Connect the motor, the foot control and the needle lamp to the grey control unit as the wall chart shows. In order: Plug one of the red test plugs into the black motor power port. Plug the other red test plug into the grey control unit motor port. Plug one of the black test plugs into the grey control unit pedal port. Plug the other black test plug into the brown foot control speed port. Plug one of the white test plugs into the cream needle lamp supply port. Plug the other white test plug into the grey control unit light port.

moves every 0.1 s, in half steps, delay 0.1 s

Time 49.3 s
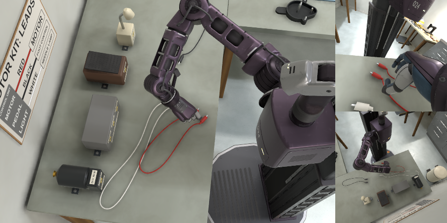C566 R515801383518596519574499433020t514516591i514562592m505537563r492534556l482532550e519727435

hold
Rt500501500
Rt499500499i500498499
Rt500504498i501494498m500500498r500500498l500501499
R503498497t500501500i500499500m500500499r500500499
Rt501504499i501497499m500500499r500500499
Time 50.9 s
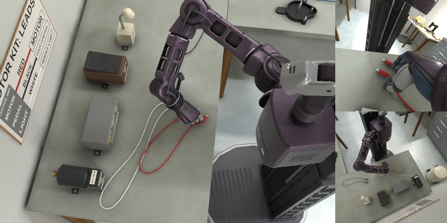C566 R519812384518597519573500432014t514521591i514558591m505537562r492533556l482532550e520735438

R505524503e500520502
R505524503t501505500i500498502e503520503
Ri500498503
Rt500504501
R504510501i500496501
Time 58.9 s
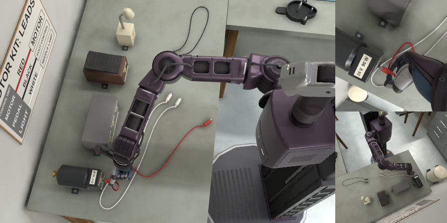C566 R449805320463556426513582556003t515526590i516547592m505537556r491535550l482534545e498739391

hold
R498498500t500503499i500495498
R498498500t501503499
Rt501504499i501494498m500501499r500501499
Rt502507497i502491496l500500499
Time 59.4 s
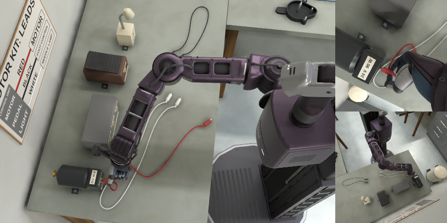C566 R448805321463556426513582556003t514526590i515547592m505537556r491535550l482534545e498739390

Rt502513494i503486492
Rt503519489i504481486
R494496499t503520489i503481485m500500499r500500499l500501499
R492496500i504481486m500500498
R488494501r500501499
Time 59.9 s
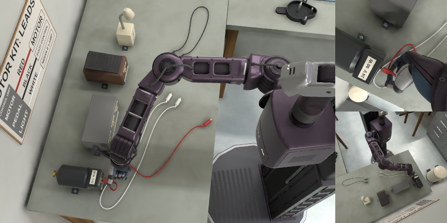C566 R447805321463556426513582556002t513527589i516546592m505538555r492536549l482534544e498739390

R486494501r500501499
R484496500
R482496500
R478496501
R480496503
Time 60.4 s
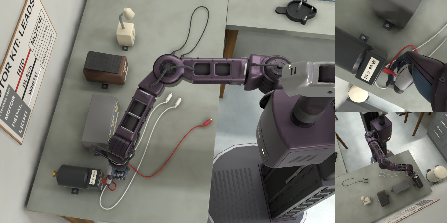C566 R446805321464557426513582556001t512528589i516546592m505538553r492536547l482535543e497740389

R484496502
hold
hold
R492498500
R500500500
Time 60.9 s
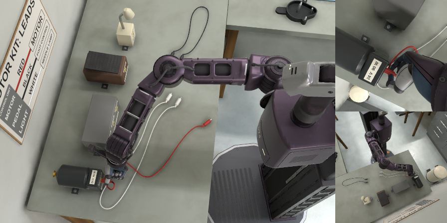C566 R445804321464557426513582556001t511528589i515547592m505538553r492536547l482535543e497741389

R506500499
R510502498
hold
R508500498t503515493i503483489r500500499l500500499
Rt503516492i503483488
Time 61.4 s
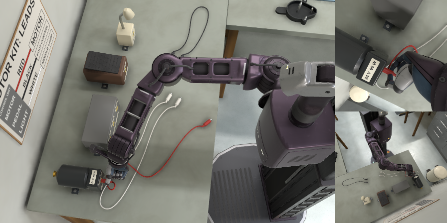C566 R446805321463556426513582556002t513528589i516546592m505538553r492536547l481535543e497740390

Rt504518491i504481486
Rt504520489i504479484
R503500497
R501498498i504480484l500500501
Rt503514493i503487489m500500502r500499501
Rt501503498i500501496m500499506r500498505l501498504
Rt501495502i499511499r500498507l501497505
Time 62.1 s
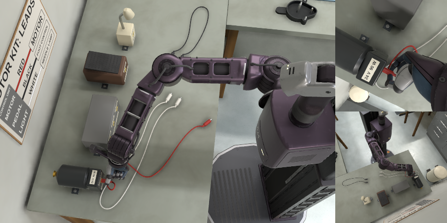C566 R446805321463556426513582556002t513527590i516546592m505537554r492536547l481535543e497740390

Rt501493502i499512499r500499506l501498506
Rt501492503i499511500m500500502
Rt500496500i499504500m500500504r500500502
Rt500500499
R502498500r500500501
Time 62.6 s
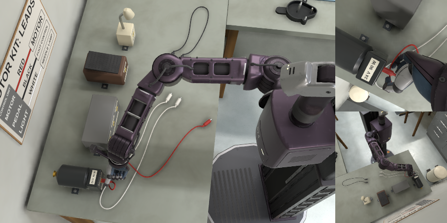C566 R446805321463556426513582556015t514520591i514559591m505536561r492534554l482532549e498740390

R508492506
R513482513502502500500
R520472516503508495500
R528466514502514491500
R536460506504520489500
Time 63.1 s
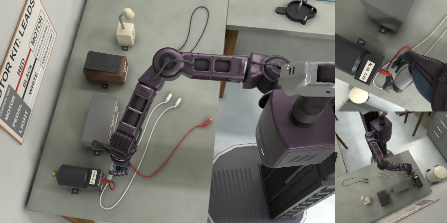C566 R449801324462558428517581556014t514521590i514559591m505536562r492534555l482533550e498737393

R543456500505524486500
R550456495507526486500
R549458491505526486500
R533472490504516491500
hold
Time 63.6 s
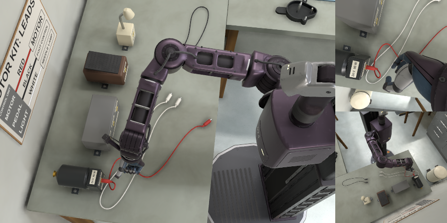C566 R459790324454565440538576553014t514521590i514559591m505536562r492534555l482533550e499727394

hold
hold
B500500499
B500502490
B500506473
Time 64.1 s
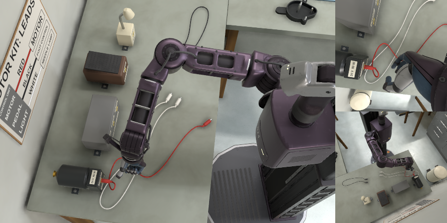C566 R460790324454566440539575554014t514521590i514559591m505536562r492534555l482533550e499726393

B501510455
B502512443
B502512439
B502512443
B501509455
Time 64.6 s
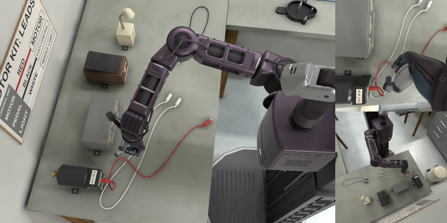C566 R458790343445566450548575546014t514521590i514559591m505536562r492534555l482533550e508726403

B501506473
hold
hold
hold
hold
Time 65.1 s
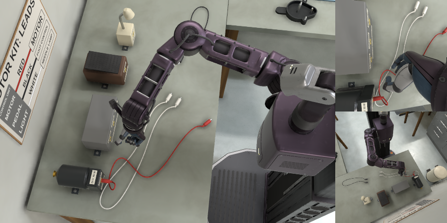C566 R458790350441566453551575542014t514521590i514559591m505536562r492534555l482533550e513726408

hold
R516498501501514493500
R530496505503526485500
R539496507503532480500
R545496508502534481500
